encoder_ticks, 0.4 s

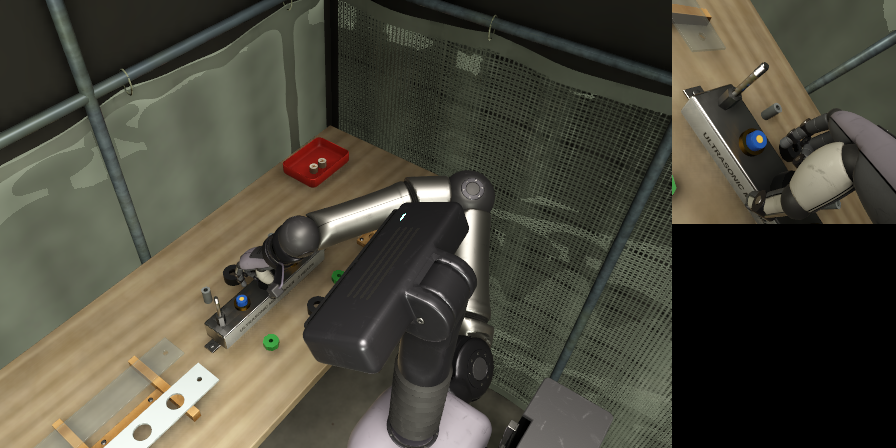R joints 145 55 49 123 -92 -57 55, 468 -119 87, -1 0 -100, 98 19 -1, 35, tips 13 7 104, 13 72 105, 5 37 62, -8 34 55. Torso joints 648. Base. Camera -101 347 977, 44 -55 -71, -79 -62 -1
3695,2669,2605,3449,1003,1403,2677,35,13,7,104,13,72,105,5,37,62,-8,34,55,648,0,0,2048

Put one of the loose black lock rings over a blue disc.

3752,3032,2566,3511,1199,1329,1988,35,13,7,104,13,71,105,5,37,62,-8,34,55,648,0,0,2048
